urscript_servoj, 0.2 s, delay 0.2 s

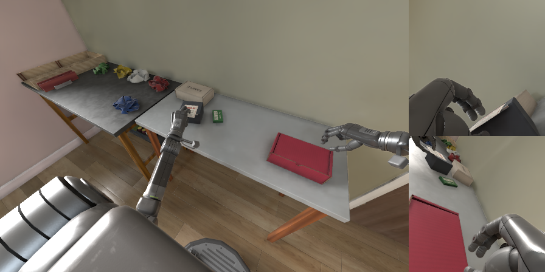R joints 67 33 -54 56 107 -60 -61, 639 -167 921, 15 31 -94, 40 85 34, 20, tips 15 29 124, 23 65 126, 6 64 125, -10 40 66, -21 39 59. L joints 4 8 20 97 -26 -5 32, 547 441 878, 81 32 -50, -46 -18 -87, 22, tips 15 -28 124, 23 -65 126, 6 -66 125, -10 -40 66, -21 -39 60. Torso joints 289. Base. Head 31 45. Camera 83 42 1378, 57 37 -74, 52 -85 -2
servoj([1.1671, 0.5678, -0.9404, 0.9786, 1.8728, -1.0476, -1.0625]) # right
rq_move(202) # right
set_thumb([0.015, 0.029, 0.124]) # right
set_index([0.023, 0.065, 0.126]) # right
set_middle([0.006, 0.064, 0.125]) # right
set_ring([-0.010, 0.040, 0.066]) # right
set_little([-0.021, 0.039, 0.059]) # right
servoj([0.0752, 0.1389, 0.3448, 1.6940, -0.4452, -0.0879, 0.5592]) # left
rq_move(197) # left
set_thumb([0.015, -0.028, 0.124]) # left
set_index([0.023, -0.065, 0.126]) # left
set_middle([0.006, -0.066, 0.125]) # left
set_ring([-0.010, -0.040, 0.066]) # left
set_little([-0.021, -0.039, 0.060]) # left
set_torso([0.289])
set_base([0.000, 0.000, 0.0000])
set_head([0.5472, 0.7900])

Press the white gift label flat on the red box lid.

servoj([1.1671, 0.5674, -0.9403, 0.9775, 1.8731, -1.0481, -1.0631]) # right
set_thumb([0.015, 0.029, 0.125]) # right
set_index([0.024, 0.064, 0.125]) # right
servoj([0.0809, 0.1418, 0.3424, 1.6897, -0.4435, -0.0917, 0.5586]) # left
set_thumb([0.015, -0.029, 0.125]) # left
set_index([0.023, -0.065, 0.125]) # left
set_little([-0.021, -0.039, 0.059]) # left
set_head([0.5456, 0.7896])
